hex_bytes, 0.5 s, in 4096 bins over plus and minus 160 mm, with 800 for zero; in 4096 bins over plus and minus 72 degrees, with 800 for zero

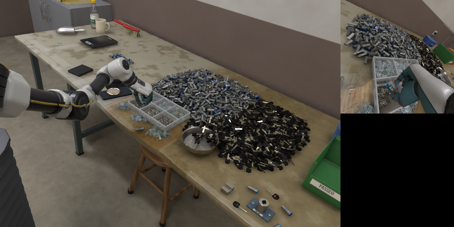R -58 673 1058, 1 99 12, 99 -3 15, 10, tips 15 29 124, 15 64 125, 6 44 74, -10 40 66, -21 39 60. Camera 715, 6 56 82, 99 -10 0

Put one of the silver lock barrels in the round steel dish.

7EA7F3904800800800E3E800800800800800800800800800800800800800800800
